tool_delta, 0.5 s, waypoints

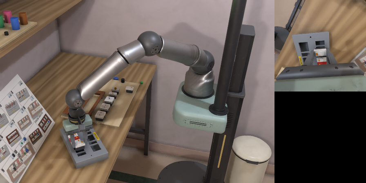R -222 916 1044, 0 100 0, -89 0 -45, 41. Base. Camera 996, 1 53 85, 100 -2 0

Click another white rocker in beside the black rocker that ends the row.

R499502506500500500490 B500500500
